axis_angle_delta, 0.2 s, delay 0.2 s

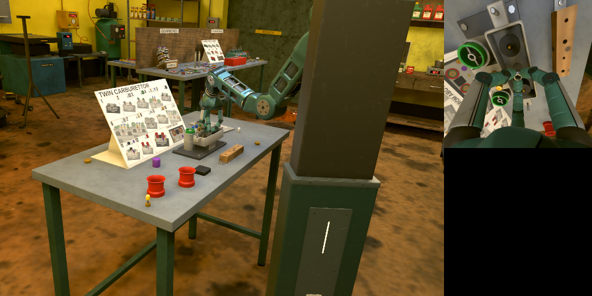R 451 318 100, 0 0 -100, -97 -25 0, 10, tips 0 -13 152, 11 6 152, -12 7 152. Base. Camera -974 355 545, 94 -6 -35, -4 -100 7

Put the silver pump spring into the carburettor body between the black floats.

position: -0.1 0.0 0.0; gripper: 1.1; thumb: 0.0 -0.1 0.0; index: 0.1 0.0 0.0; middle: -0.1 0.0 0.0
base: 0.0 0.0 0.0
